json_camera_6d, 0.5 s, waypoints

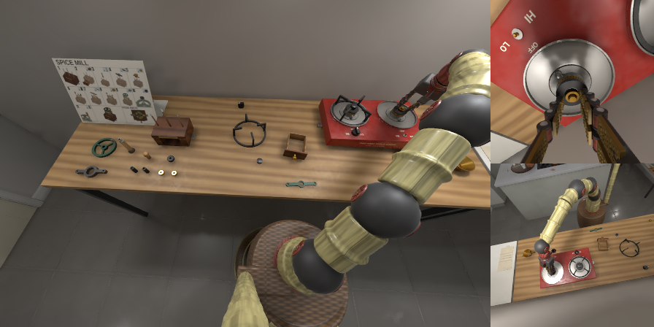R 755 -271 824, 17 16 97, -76 -61 24, 29. Base. Camera 736, 0 -47 -88
{"arm": {"position": [0.755, -0.271, 0.824], "rotation": [-0.629, 0.777, -0.018, -0.758, -0.608, 0.237], "gripper": 0.029}, "base": [0.000, 0.000, 0.000]}

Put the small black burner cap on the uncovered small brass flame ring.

{"arm": {"position": [0.752, -0.282, 0.802], "rotation": [-0.630, 0.776, -0.021, -0.758, -0.608, 0.236], "gripper": 0.046}, "base": [0.000, 0.000, 0.000]}
